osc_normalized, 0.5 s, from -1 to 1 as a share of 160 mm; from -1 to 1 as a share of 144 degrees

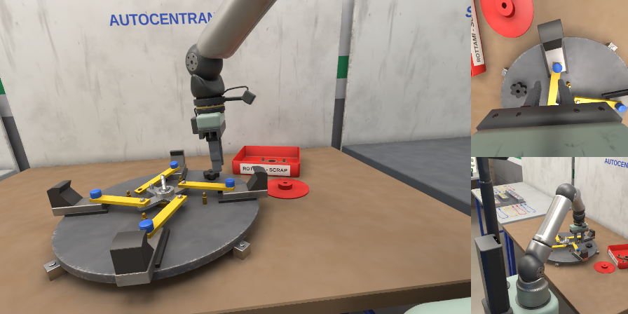R 513 333 113, -1 -6 -100, -99 14 0, 34. Camera -4 332 287, 95 -8 -30, -9 -99 -5

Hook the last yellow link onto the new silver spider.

[0.503, 0.526, -0.019, -0.071, -0.033, 0.266, 0.38]
